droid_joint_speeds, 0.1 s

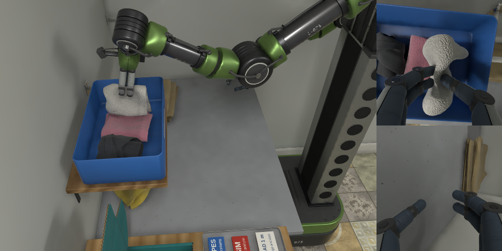R joints -8 -37 113 -2 -67 8, 336 -203 86, 77 0 -64, 64 1 77, 43, tips 0 -30 146, 12 30 147, -12 30 147. L joints 12 50 72 46 -111 95, 742 277 444, 23 0 -97, 1 -100 1, 7, tips 0 10 142, 12 -13 146, -12 -14 146. Torso joints 722. Base. Camera 574 1041 1001, -1 -73 -68, -100 4 -3

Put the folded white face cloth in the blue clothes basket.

[0.00, 0.00, 0.00, 0.00, 0.00, 0.00, 0.66, 0.000, 0.000, 0.000, 0.000, 0.000, 0.000, 0.000, 0.000, 0.000, 0.07, 0.01, -0.19, -0.03, 0.04, -0.13, 1.00, 0.000, 0.000, 0.000, 0.000, 0.000, 0.000, 0.000, 0.000, 0.000, 0.000, 0.000, 0.000, 0.00]
